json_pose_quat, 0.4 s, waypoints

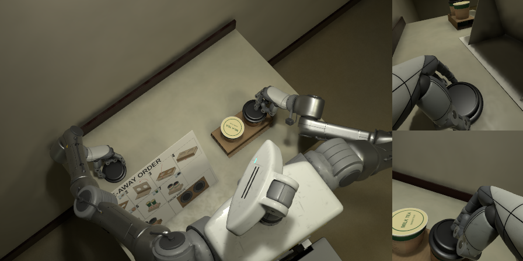R 440 -307 146, 20 43 -88, 96 8 26, 0, tips 23 48 87, 19 50 134, 6 47 80, -10 43 72. L 571 273 24, -44 -1 -90, -7 100 2, 49, tips 12 -8 134, 16 -97 136, 7 -49 68, -11 -47 60. Base. Camera -34 228 1785, 30 -17 -94, -54 -84 -2
{"right": {"position": [0.440, -0.307, 0.146], "rotation": [0.068, -0.637, -0.731, -0.236], "gripper": 0.000, "thumb": [0.023, 0.048, 0.087], "index": [0.019, 0.050, 0.134], "middle": [0.006, 0.047, 0.080], "ring": [-0.010, 0.043, 0.072]}, "left": {"position": [0.571, 0.273, 0.024], "rotation": [0.226, 0.035, -0.973, -0.004], "gripper": 0.049, "thumb": [0.012, -0.008, 0.134], "index": [0.016, -0.097, 0.136], "middle": [0.007, -0.049, 0.068], "ring": [-0.011, -0.047, 0.060]}, "base": [0.000, 0.000, 0.000]}

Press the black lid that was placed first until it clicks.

{"right": {"position": [0.439, -0.306, 0.125], "rotation": [0.068, -0.637, -0.731, -0.235], "index": [0.018, 0.052, 0.135]}, "left": {"position": [0.570, 0.273, 0.023], "rotation": [0.228, 0.035, -0.973, -0.003], "gripper": 0.033, "thumb": [0.012, -0.017, 0.134], "index": [0.016, -0.088, 0.136], "middle": [0.007, -0.048, 0.068]}, "base": [0.000, 0.001, 0.000]}
